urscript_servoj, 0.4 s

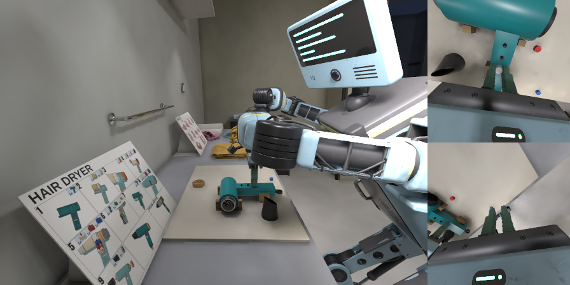R joints 142 59 -85 119 -72 103 -94, 431 -269 181, 0 0 -100, -40 -92 0, 13. L joints 135 11 -95 97 -80 86 93, 464 -16 83, 1 0 -100, 13 -99 0, 14. Torso joints 294. Base. Camera 441 748 424, 21 -95 -23, -98 -21 -5
servoj([2.4807, 1.0277, -1.4873, 2.0820, -1.2530, 1.7901, -1.6359]) # right
rq_move(225) # right
servoj([2.3518, 0.1949, -1.6563, 1.7009, -1.4041, 1.4998, 1.6212]) # left
rq_move(222) # left
set_torso([0.294])
set_base([0.000, 0.000, 0.0000])

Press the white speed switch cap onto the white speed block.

servoj([2.4794, 1.0260, -1.4881, 2.0768, -1.2543, 1.7903, -1.6397]) # right
servoj([2.3316, 0.1927, -1.6713, 1.6995, -1.4237, 1.4846, 1.6212]) # left
rq_move(239) # left
set_base([0.000, 0.000, 0.0003])
